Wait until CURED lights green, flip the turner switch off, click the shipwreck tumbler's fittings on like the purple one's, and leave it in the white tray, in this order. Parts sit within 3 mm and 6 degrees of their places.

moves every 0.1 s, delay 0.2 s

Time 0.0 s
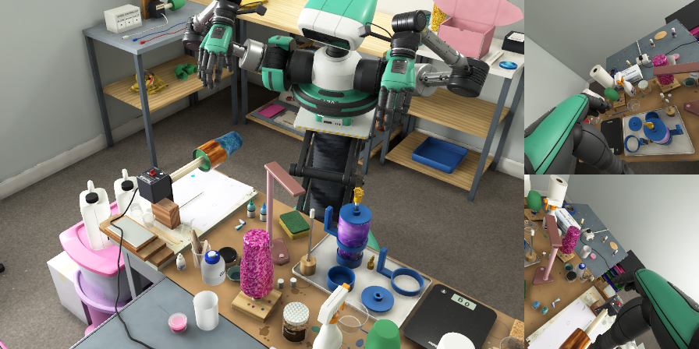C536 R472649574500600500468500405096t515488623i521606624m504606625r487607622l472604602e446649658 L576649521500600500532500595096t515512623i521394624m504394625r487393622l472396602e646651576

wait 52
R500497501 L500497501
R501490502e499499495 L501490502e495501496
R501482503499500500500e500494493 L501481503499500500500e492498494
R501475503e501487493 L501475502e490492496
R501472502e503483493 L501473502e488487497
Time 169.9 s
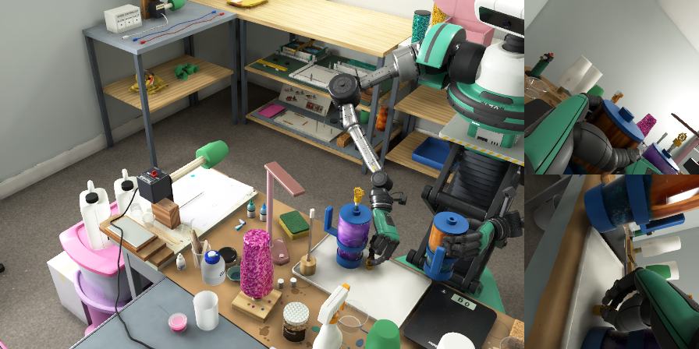C536 R579755502455584469545491411002t515538625i524555626m506555626r490540566l479539560e566679610 L619720492401505516517523596070t536494623i520407624m503411625r486414622l470416610e742690489

Rt505539477i495483490m498483488r500500497
Rt506541474i495480489m498481487l501500497 Ll501500500
R500499499t506540475i494478489m498480488r500500497l501501497
R499499499t506539476r500500497
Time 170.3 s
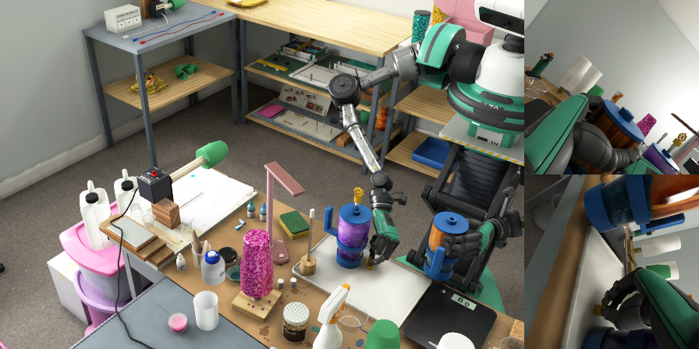C536 R579755501455584469545491411000t515541624i525554625m507554625r490540564l479539558e566679610 L619720492401505516517523596070t536494623i520407624m503411625r486414622l470416610e742690489

Rr500500497l500500498
R499500499i494477488r500500497l500500498
Rt506536479i495479489m498481489l500500498
Rt503527486i495483492m499486492r500501497l500501498
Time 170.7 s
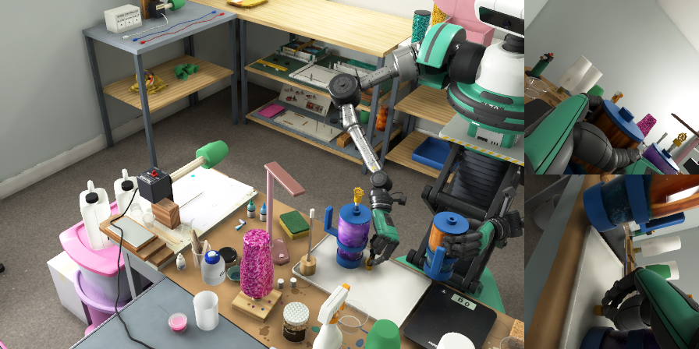C536 R579755501455584469545491411000t515542624i524554626m506554625r490540561l479540555e566679609 L619720492401505516517523596070t536494623i520407624m503411625r486414622l470415609e742690489

Rt503526487i495484493m499487493l500501498
Rl500501498
Rt500517492i497490496m501493497r500501498l500501498
Rt500514494i501489496m502496498
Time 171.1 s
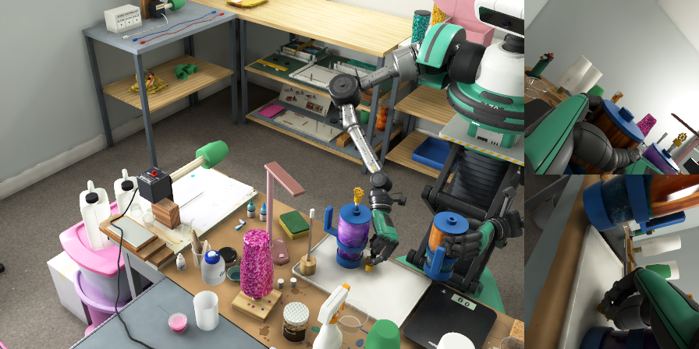C536 R578755501455584469545491411000t518546622i522553625m504549623r490541558l479541552e566679609 L619720492401505516517523596070t536494623i520407624m503411625r486414622l471415609e742690489

R501498500r499501499l500501499
R502495500m501495497r499502499
R504490499e497493497
R506486498m500494497 Ll501501500
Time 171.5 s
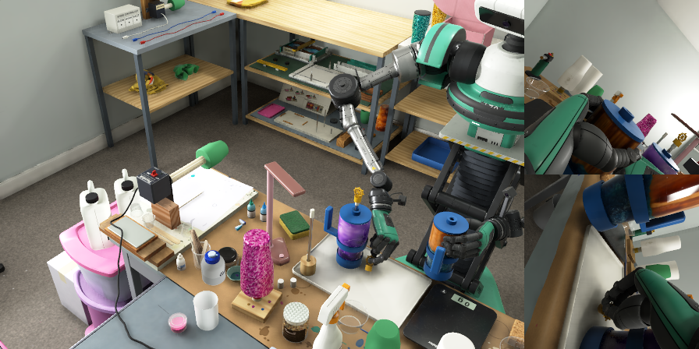C536 R578755501455584469545491411000t519546623i525553626m505549624r490541556l478542551e566679609 L619720492401505516517523596070t536494623i520407624m503411625r486414622l471415609e742690489

R508482496t498515493
R510480495
R509481495
R507486496
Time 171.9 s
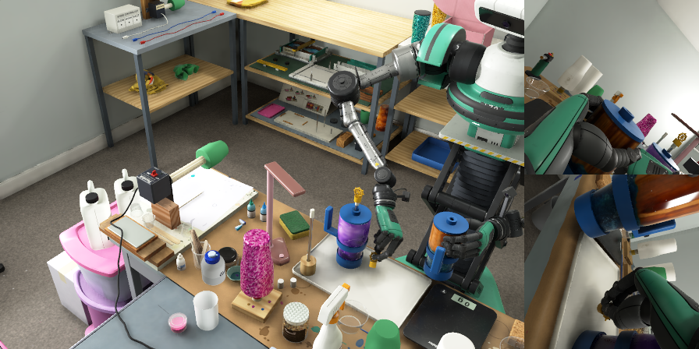C536 R581750500455583469545491411000t520546623i525553626m506549624r490543556l478542550e565676608 L619720492401505516517523596070t536494623i520407624m503411625r486414622l471415609e742690488

R504493498
R501497499
hold
hold
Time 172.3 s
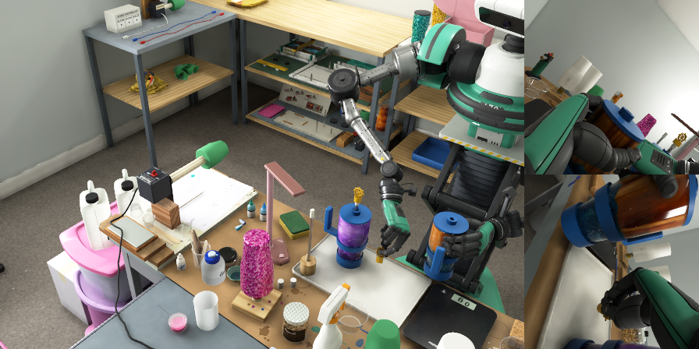C536 R584744498455584469545491411000t520546623i525553626m506550624r490543556l478542550e564674607 L619720492401505516517523596070t536494623i520407624m503411625r486414622l471415609e742690488

R501501500503498500500
R503502499506495499500
R504503498510492499500
R504505499513490499500
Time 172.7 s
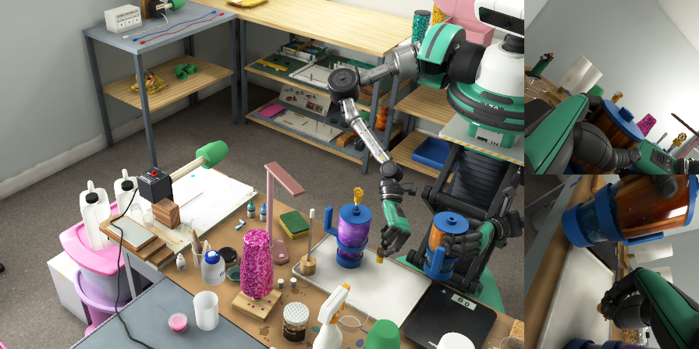C536 R584744498455584470547493412000t520546623i525553626m506550624r490543556l478542550e564673606 L619720492401505516517523596070t536494623i520407624m503411625r486414622l471415609e742690488

R505505499514489499500t498517492i496488495m499493496
R505505499514489499500t499521490i495486494m499491495
R505505499515489498500t500525487i495484493m499489494e506470467
R505505498515489498500t501529483i495482491m499487492
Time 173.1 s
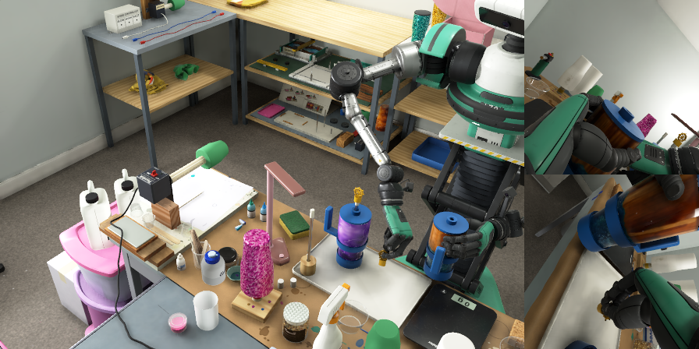C536 R586747497461590481560510421000t519546623i525553626m505549623r490543556l478542550e564661594 L619720492401505516517523596070t536494623i520407624m503411625r486414622l471415609e742690488

R505504498515489499500t501532481i494480490m499486491
R506506499515488498500t501532479i493478489m498487491
R506505498513489498500t501533478i494476488m498487491
R506507499511491498500m499490493
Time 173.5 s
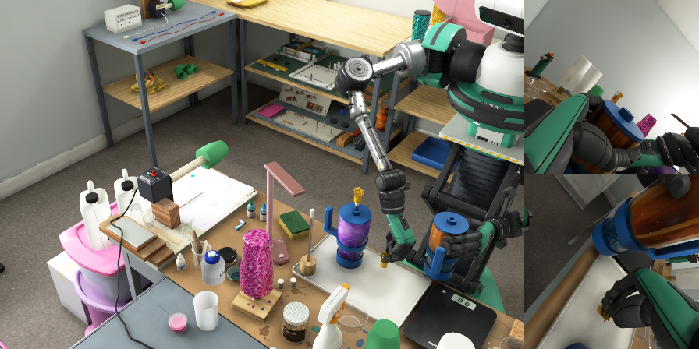C536 R588749497463593493571523433000t520549622i525555626m506544621r490543556l478542550e567655585 L619720492401505516517523596070t536494623i520407624m503411625r486414622l471415609e742690489

R505507499507494499500
R503508500504497499500m499491494
R501507500m499494496
R500506501i492475488
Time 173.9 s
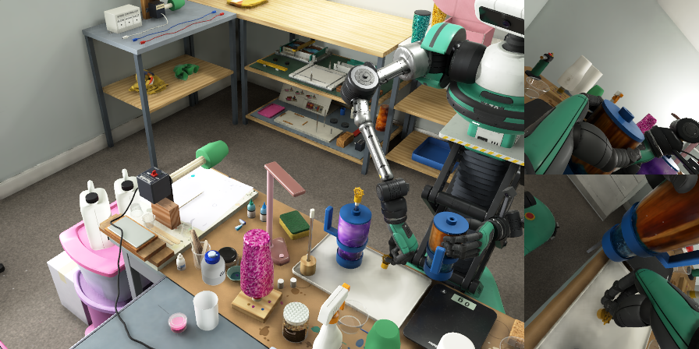C536 R590753497466594502578530446000t520552620i526556626m505539618r490543556l478542550e570659578 L619720492401505516517523596070t536494623i520407624m503411625r486414622l471415609e742690489

R500504501t501530480
R500502500i492474488
R500501500
Rt501528483i492475489m499495497
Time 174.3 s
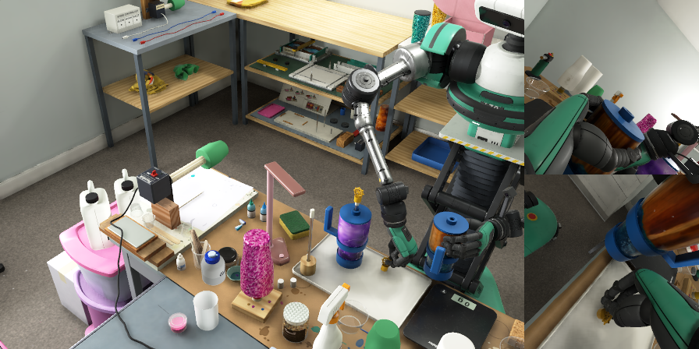C536 R590755497466594503579530446000t520552621i526556627m505539618r490543556l478542550e571661577 L619720492401505516517523596070t536494623i520407624m503411625r486414622l471415609e742690489

Rt500525485i493476489m500496498r500500501l500500501
Rt499521488i493478491m500498499
Rt498517491i494481492m500500501r500499502l501499502
Rt499521488i493479491m500498499
R500501500
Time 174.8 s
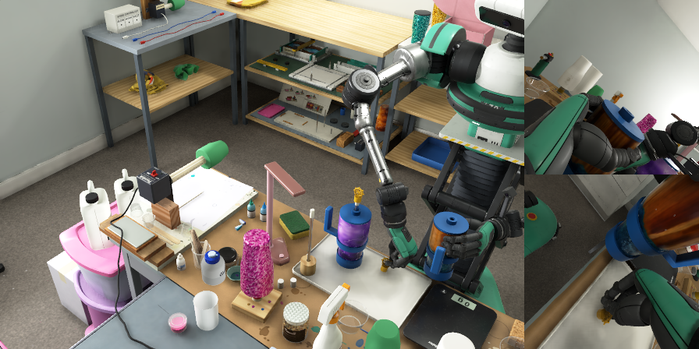C536 R590755497466594502579530446000t520552621i526556627m505539619r490543556l478542551e571661577 L619720492401505516517523596070t536494623i520407624m503411625r486414622l471415609e742690489

Rt499520489i493481492
R501501501t500522487i493478491m500497498
Rt499521488i492479491
R500500501t499518490i491484493m500498499
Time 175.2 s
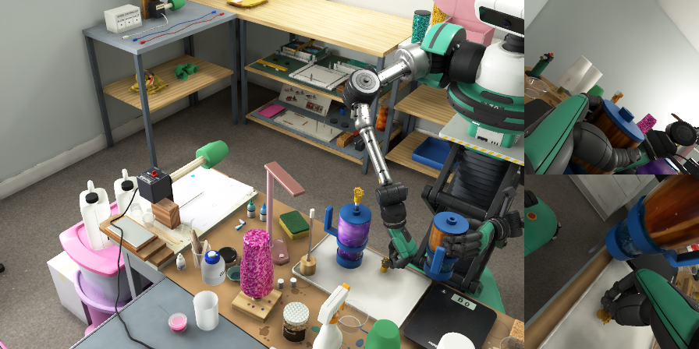C536 R590756497466594503579530446000t520552621i527556627m505539619r490542558l479541552e572661577 L619720492401505516517523596070t536494623i520407624m503411625r486414622l471415609e742690489

R500500500t501510494i494489495m500501501
Rt502512493i494490496m500499500
Rt502513492i494490495m500498499
Rt502511494m500499499
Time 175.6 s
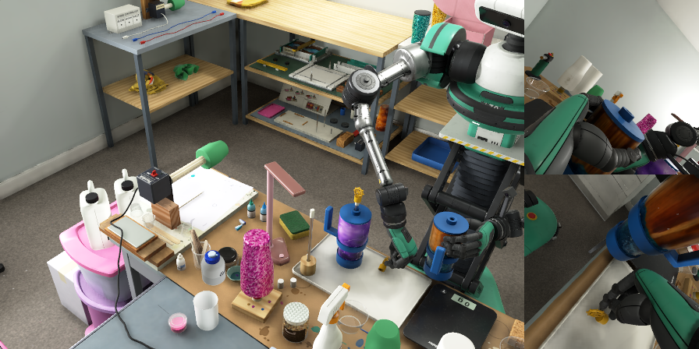C536 R590756497466594502579530446000t516559618i526547624m505539619r490542558l479541552e572661577 L619720492401505516517523596070t536494623i520407624m503411625r486414622l471415609e742690489

Rt500493503i496498499m501508504r500500501l500500501
Rt502511493i494491495m500499499
Rt502513492i494490495r500501499l500500499
Rt502511494i496489494m500499499r500501497l500501498
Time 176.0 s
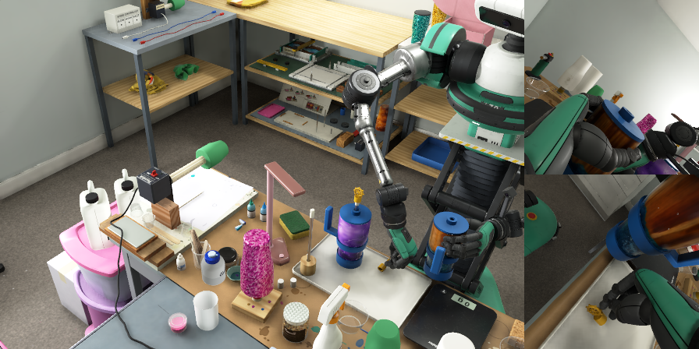C536 R590756497466594502579530446000t516559618i526547624m505539619r490542558l479541553e572661577 L619720492401505516517523596070t536494623i520407624m503411625r486414622l471415609e742690489

Rt503507497i499491495m499502500
Rt501499502i500495496m499506502r500501498l500501498
Rt500491506i500501499m499509504r500501498l500501498
Rt499486507i500504501m500510505
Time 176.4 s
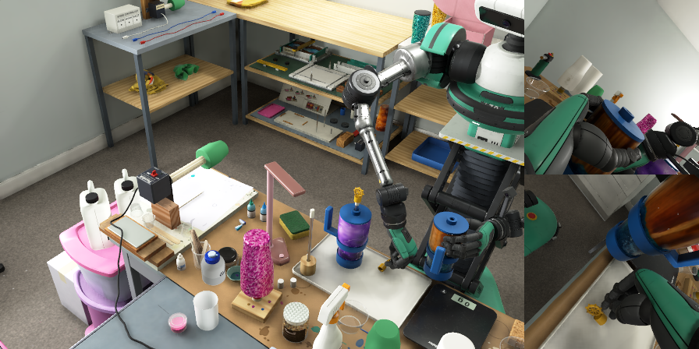C536 R590756497466594502579530446000t515559618i524547623m505539619r490543556l478542551e572661577 L619720492401505516517523596070t536494623i520407624m503411625r486414622l471415609e742690489

Rr500499501l501499501
Rt499486505i501502501m500507504r500498504l501498504
Rt498486504r500498506l501497506
Ri501501500r500498506l501498506
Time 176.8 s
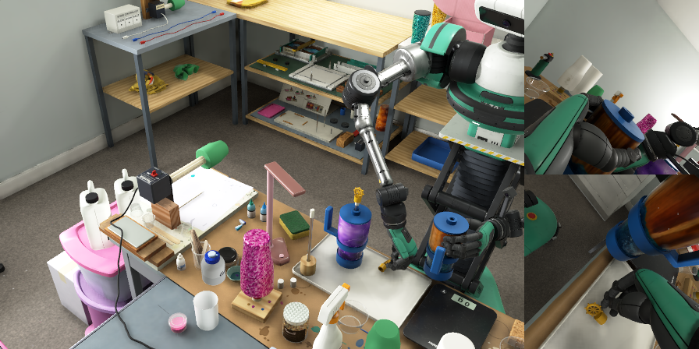C536 R590756497466594502579530446000t515558621i525549623m505544620r490543555l478543550e572661577 L619720492401505516517523596070t536494623i520407624m503411625r486414622l471415609e742690489

Rt497486504i501501500r500499505
Rr500499504l500500503
Rt497489504i501501501m500506503r500500502
Rt496489503i501501501m499506503r500500499l500500499
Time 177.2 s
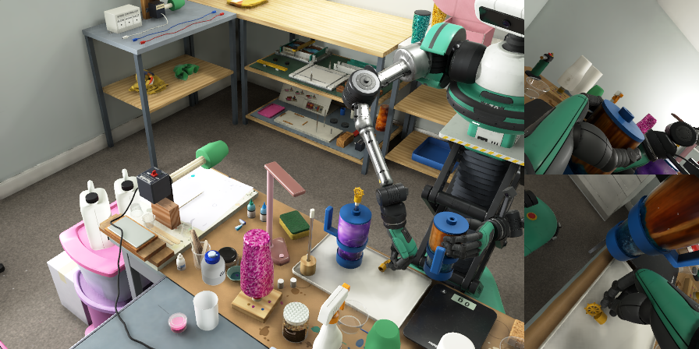C536 R590756497466594502579530446000t516557621i526549623m505544621r490541562l479539556e572661577 L619720492401505516517523596070t536494623i520407624m503411625r486414622l471415609e742690489

R500497500t496484504i503504502m499509504r500500499l500500499
R500494500t495470505i503518503m499522505r500500501l501500500e499493499
R501489501498500501500t496456505i503531502m499533505l500500502
R503485501495500502500t496457503i502530500m498532502r500500502l500499502
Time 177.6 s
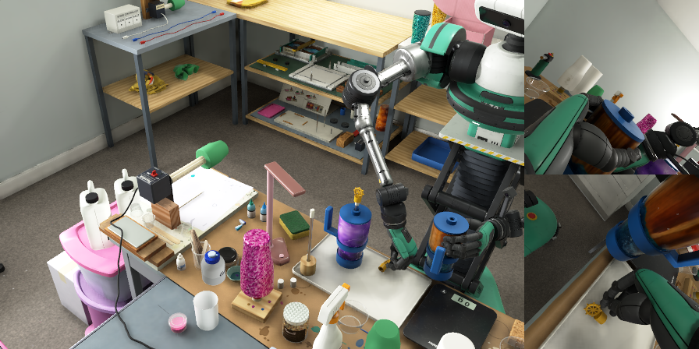C536 R590756497466594503579530446000t516556620i527550624m504545621r490540563l478540557e572661577 L619720492401505516517523596070t536494623i520407624m503411625r486414622l471415609e742690489

R503483502491500503500t500475499i500521498m501523499r500500502l500500502
R503484503488499503500i498509499m502512499
R502486504488499503500t501497499i496503500m502505500
R502489504490500502500t501499500
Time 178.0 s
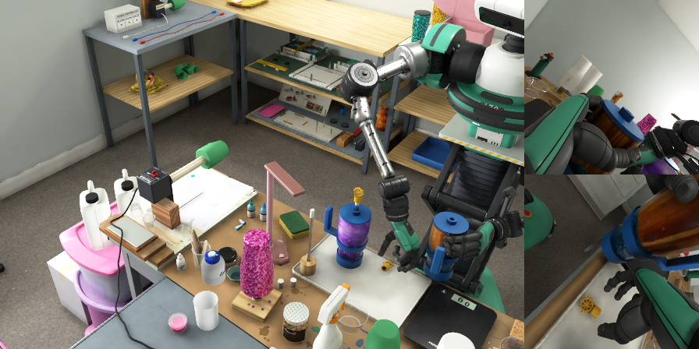C536 R591750497464593496578528444055t512511625i530582625m503580625r490540565l478539559e569656580 L619720492401505516517523596070t536494623i520407624m503411625r486414622l471415609e742690488

R502493502494500501500t501500500i497500500m501500500
hold
Rt501501500
Ri499500500
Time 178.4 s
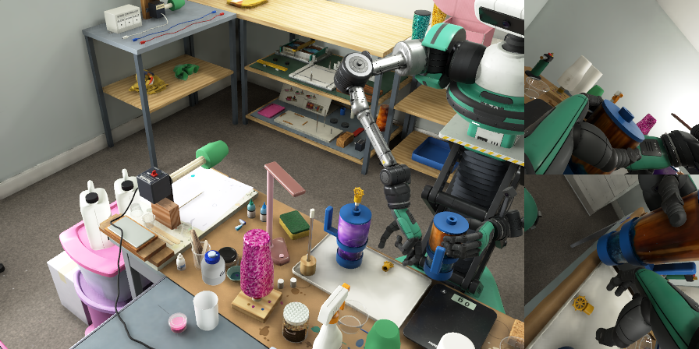C536 R592745497461590482578522441062t513508625i526585625m505585625r490540566l479539560e566652585 L619720492401505516517523596070t536494623i520407624m503411625r486414622l471415609e742690489

Rm500499501
Rt501501500
Rt501499500i498502501m500495499
Rt501492500i496509501m499482491
Rt501485500i494516500m499463470
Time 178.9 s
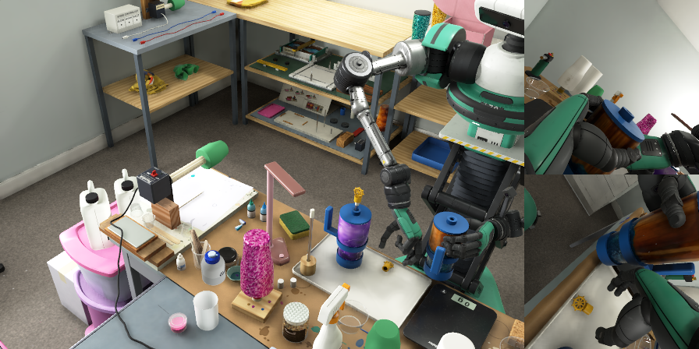C536 R592745497461590482578522441060t514509625i524585625m506584625r490540566l479539560e566652585 L619720492401505516517523596070t536494623i520407624m503411625r486414622l471415609e742690488

Rt500481499i493517498m500467459
Rt500486498m501479461
hold
Ri499501499m501498491
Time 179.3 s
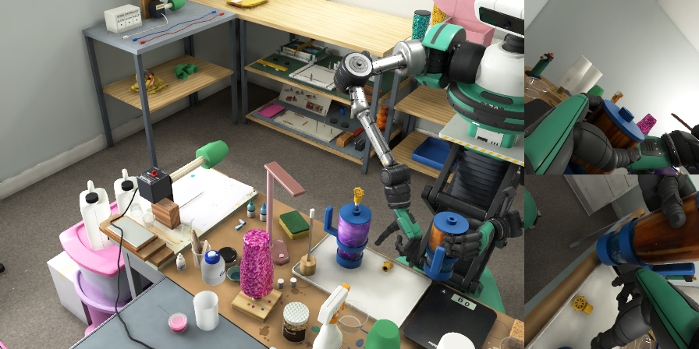C536 R592745497461590482578522441068t515492624i517603625m505547591r490540566l479539560e566652585 L619720492401505516517523596070t536494623i520407624m503411625r486414622l471415609e742690488

Rm500499496
R500500501499500500500t500506501i499499500 L501499500
R500500501497500501500t500512502i499494502 L504498498
R500501502496499502500t500516501i499488502 L507498496
